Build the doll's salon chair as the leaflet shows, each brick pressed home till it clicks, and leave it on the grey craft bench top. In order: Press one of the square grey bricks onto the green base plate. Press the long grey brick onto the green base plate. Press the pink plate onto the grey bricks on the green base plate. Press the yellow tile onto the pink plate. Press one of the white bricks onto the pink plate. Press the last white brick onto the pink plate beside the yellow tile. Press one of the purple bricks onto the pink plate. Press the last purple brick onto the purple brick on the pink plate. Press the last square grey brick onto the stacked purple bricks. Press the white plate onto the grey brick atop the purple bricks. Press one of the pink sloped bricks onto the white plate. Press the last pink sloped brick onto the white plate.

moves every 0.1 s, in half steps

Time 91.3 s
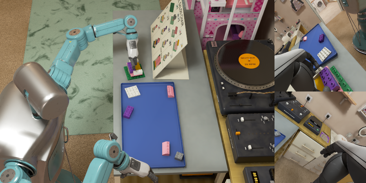C551 R508810401500600500598500482096t515488623i521606624m504606625e453786343 L499854585499600500476499597037t515489613i515418614m506456574e432814585

L499494484500504500500t500498497i500502497
L498496461500510500500t501496500i501504500m500500499
L498498436500516500500t500500498i500499498m500501500
L497500415500520500500i500499499e497502501
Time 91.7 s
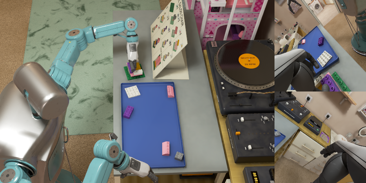C551 R508810401500600500598500482096t515488623i521606624m504606625e453786343 L499853577499600501482499598031t516485611i516422612m506456574e432815585

L497500403498524499500m500500501e502494501
L496502401497526501500t500501499
L497504399498526499500
L497508399498524499500
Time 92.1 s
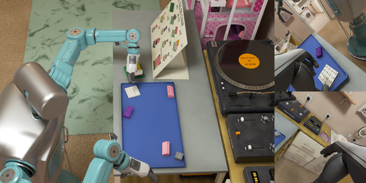C551 R508810401500600500598500482096t515488623i521606624m504606625e453786343 L498853559499600501498499600033t515486610i515420611m506456575e433813585

L497512399498524499500
L496516401497526501500
L496520401497526501500
L496520401498524499500e557440482
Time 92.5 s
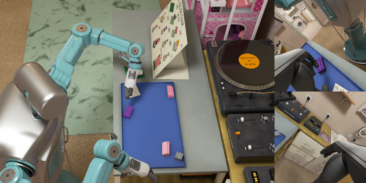C551 R508810401500600500598500482096t515488623i521606624m504606625e453786343 L498856538499600501517500599033t515486609i515420611m506456575e441803584

L497520403498524499500e564444477
L498518422498520499500
L498516443498514499500
L499516468498508499500
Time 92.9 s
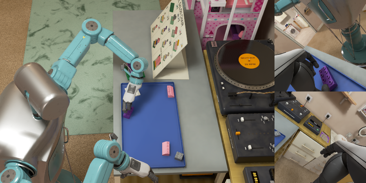C551 R508810401500600500598500482096t515488623i521606624m504606625e453787343 L497861519500600501533500594033t515486609i515420611m506456575e453794579

L500518487
hold
L502504501
hold
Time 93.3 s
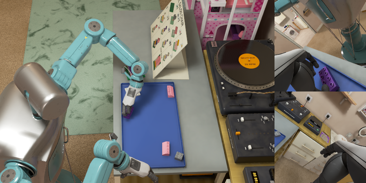C551 R508810401500600500598500482096t515488623i521606624m504606625e453787343 L497863517500600500534500594033t515486609i515420611m506456575e454793578

hold
L500508500
L500514500
L500516500
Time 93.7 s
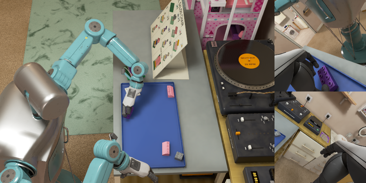C551 R508810401500600500598500482096t515488623i521606624m504606625e453787343 L497865517500600500534500594033t515486609i515420611m506456575e455793578

L500514500
L499512502
L500508500
hold
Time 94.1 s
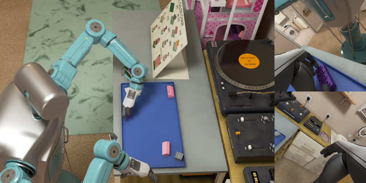C551 R508810401500600500598500482096t515488623i521606624m504606625e453787343 L497867517500600500534500594033t515486609i515420611m506456575e455794577

hold
Li500499500
hold
Lt501498497i501502497
L500504500t501496497i501505497
Lt501495498
L500504500t500496499i500504499
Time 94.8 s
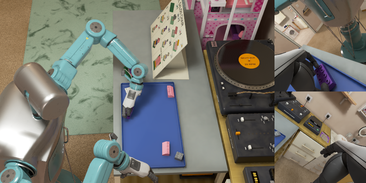C551 R508810401500600500598500482096t515488623i521606624m504606625e453787343 L497867517500600500534500594030t516484607i516422608m506456575e456794577

Lt499499500i500501500m500500499
Lt499496499i500504499m500500497
L500498500t500494499i501506499
L500486500m500500497
L499468502m500500497
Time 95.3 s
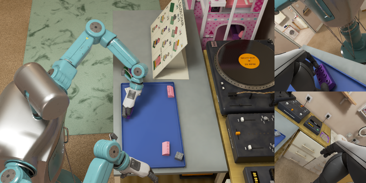C551 R508810401500600500598500482096t515488623i521606624m504606625e453787343 L497866517500600500534500594030t516484607i516422608m506456572e455793577

L500454509500498500500m500500497
L501450523500494500500
L503462551500486500500m500500497
L504478579500480500500
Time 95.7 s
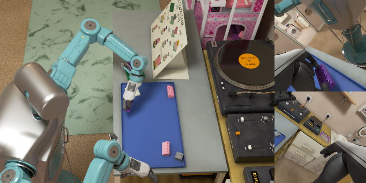C551 R508810401500600500598500482096t515488623i521606624m504606625e453787343 L497857522500600500529500596030t516484607i516422608m506456569e449796581

L503486597500476500500
L504484604502474501500m500500497e441564519
L504484608502472501500e451556511
L504486608502472501500e459544505
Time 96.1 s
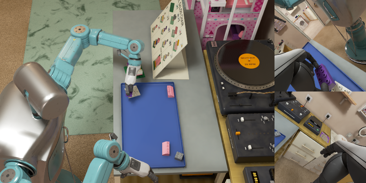C551 R508810401500600500598500482096t515488623i521606624m504606625e453786343 L498854541500600499513501599030t516484607i516422608m506456566e436809585

L504492608502472501500m500499498e470536502
L506494609502472501500e479524500
L505498611502472501500e487514500
L504500608503472499500e493504501
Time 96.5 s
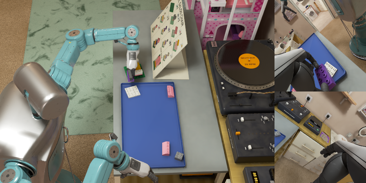C551 R508810401500600500598500482096t515488623i521606624m504606625e453786343 L498852564500600499493501600030t516484607i516422608m506455563e431815585

L504500599503474499500
L505500586502478501500
L505502555502486501500
L502506526
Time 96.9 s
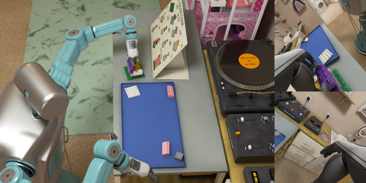C551 R508810401500600500598500482096t515488623i521606624m504606625e453786343 L499853584500600499475501597030t516484607i516422608m506455563e432814585

L502506510503498499500
hold
hold
hold
L502502501500504500500
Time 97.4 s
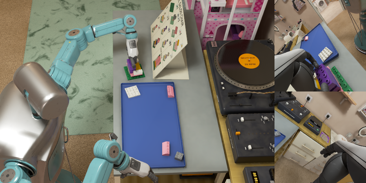C551 R508810401500600500598500482096t515488623i521606624m504606625e453786343 L499853585500600500474500597030t516484607i516422608m506455563e432814585

L503506504499506502500
L503508504
L502508501
hold
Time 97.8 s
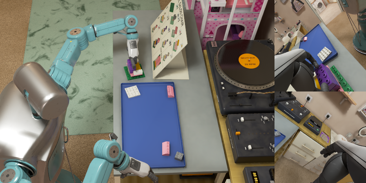C551 R508810401500600500598500482096t515488623i521606624m504606625e453786343 L500854585499600499476501597030t516484607i516422608m506455563e433813585

L503504499
L502504501
L501504503
L499504502
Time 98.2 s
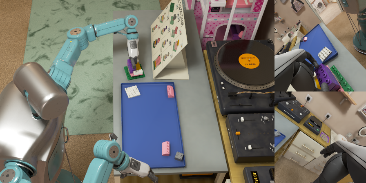C551 R508810401500600500598500482096t515488623i521606624m504606625e453786343 L500854585499600499477501597030t516484607i516422608m506455563e434813585

L497504501
hold
L500506500
hold
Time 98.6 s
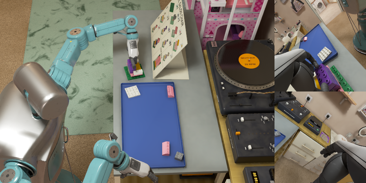C551 R508810401500600500598500482096t515488623i521606624m504606625e453786343 L500854585499600499477501597030t516484607i516422608m506455563e433813585

hold
L500502500
L500498500
L500500500
L500502500
L501502498
hold
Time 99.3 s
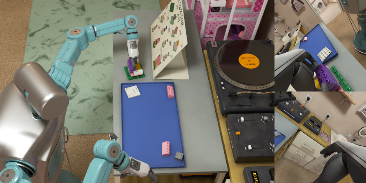C551 R508810401500600500598500482096t515488623i521606624m504606625e453786343 L500854585499600499476501597030t516484607i516422608m506455563e433813585

L502502501
L501502503
L497502501
hold
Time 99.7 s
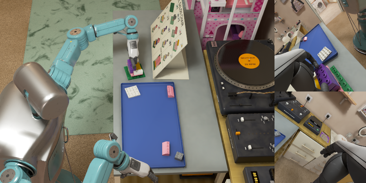C551 R508810401500600500598500482096t515488623i521606624m504606625e453786343 L500855585499600499476501597030t516484607i516422608m506455563e433813585

hold
L500502500
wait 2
L500514500
L500524500
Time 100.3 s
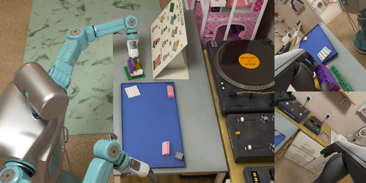C551 R508810401500600500598500482096t515488623i521606624m504606625e453786343 L500855585500600499477501597030t516484607i516422608m506455563e433813585

L500530500501500503500
L500532500
L498528499507500504500
L498528499513500505500
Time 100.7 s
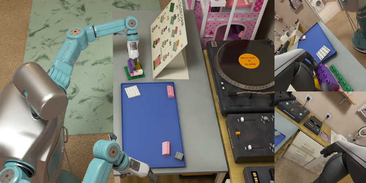C551 R507810401500600500598500482096t515488623i521606624m504606625e453786343 L500856585499600503477496597031t516485607i516422606m506455563e433813585

hold
L499524502501500503500
L498512504493500501500
L498498504489500499500
